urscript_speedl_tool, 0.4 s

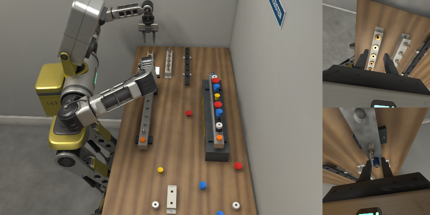R -73 1049 1260, 3 87 48, -100 0 6, 28. L -87 981 1535, 0 100 0, 100 0 -6, 44. Base. Camera 1113, -1 71 70, 100 2 0

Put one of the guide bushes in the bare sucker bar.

speedl(in_tool([-0.002, 0.002, 0.000, 0.00, 0.00, 0.00]), a=5) # right
rq_move(187) # right
speedl(in_tool([0.000, 0.000, 0.000, 0.00, 0.00, 0.00]), a=5) # left
rq_move(153) # left
set_base([0.000, 0.000, 0.000])
